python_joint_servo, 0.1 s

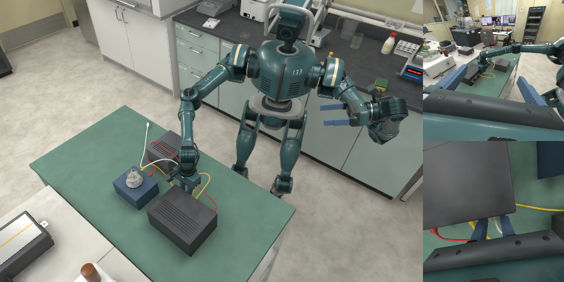R joints 81 29 -85 50 -102 79 43, 641 -283 48, 13 -4 -99, -38 -93 -1, 26. L joints 66 44 -18 95 -59 82 -45, 463 171 439, 12 -96 -24, -96 -6 -27, 110. Torso joints 390. Base. Camera 1301 16 1085, -67 -19 -71, -28 96 1
right.servo_j([1.407, 0.506, -1.479, 0.869, -1.772, 1.381, 0.759])
right.gripper.move(0.026)
left.servo_j([1.153, 0.769, -0.310, 1.651, -1.028, 1.431, -0.793])
left.gripper.move(0.110)
torso.move(0.390)
base.move(0.000, 0.000, 0.000)

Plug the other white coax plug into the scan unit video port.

right.servo_j([1.443, 0.536, -1.471, 0.919, -1.764, 1.425, 0.774])
right.gripper.move(0.031)
left.servo_j([1.153, 0.769, -0.310, 1.651, -1.028, 1.430, -0.792])
